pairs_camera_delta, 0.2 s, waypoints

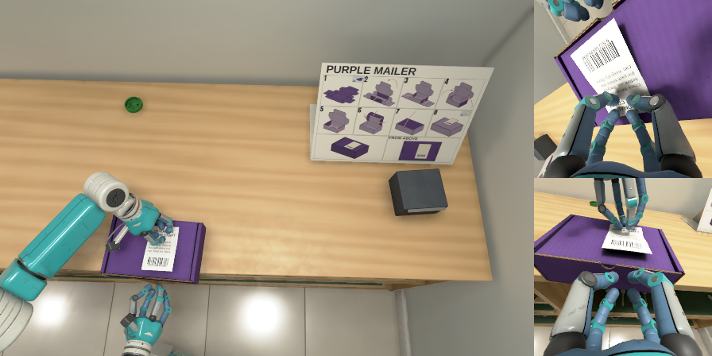R -276 281 921, 8 -74 67, 78 47 42, 22, tips 0 -18 123, 18 0 123, 0 18 123, -17 0 123. L -268 138 943, 30 51 80, -93 34 13, 18, tips 0 16 123, 16 0 123, 0 -16 123, -16 0 123. Base. Camera 1845, 1 -34 -94

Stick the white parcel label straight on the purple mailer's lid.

R: position x=+0 y=+1 z=+20 rotation rx=-0.5 ry=-1.2 rz=-3.3 grip=+1 thumb thumb_x=+0 thumb_y=+0 thumb_z=+0 index index_x=+1 index_y=+0 index_z=+0 middle middle_x=+0 middle_y=+0 middle_z=+0 ring ring_x=+0 ring_y=+0 ring_z=+0 | L: position x=-3 y=+3 z=+8 rotation rx=-0.4 ry=-0.4 rz=-0.2 grip=+8 thumb thumb_x=+0 thumb_y=+8 thumb_z=+3 index index_x=+0 index_y=+0 index_z=+0 middle middle_x=+0 middle_y=+0 middle_z=+0 ring ring_x=-25 ring_y=+0 ring_z=+6 | base forward=+0 left=+0 turn_left=+0.0
